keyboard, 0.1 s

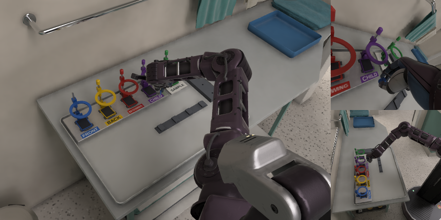R 34 831 813, 0 100 0, 32 0 95, 6, tips 13 30 104, 20 49 105, 5 47 105, -8 34 48, -18 34 44. Base. Camera 1684, 5 76 65, 100 -7 0

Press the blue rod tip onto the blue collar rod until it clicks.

> a14 r13 s4 q4 x6
